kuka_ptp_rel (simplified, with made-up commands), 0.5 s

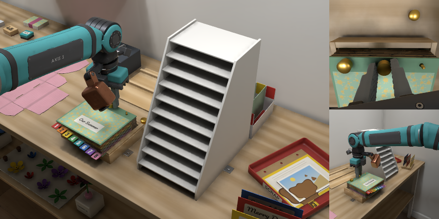R joints 6 18 84 0 78 170, 833 -83 98, 0 0 -100, 7 -100 0, 22. Base. Camera -3 -709 884, 69 37 -62, 46 -89 -2

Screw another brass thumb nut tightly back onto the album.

PTP_REL {A1 0.03, A2 0.09, A3 -0.17, A4 0.13, A5 0.29, A6 -59.34}
GRIP(25.9)
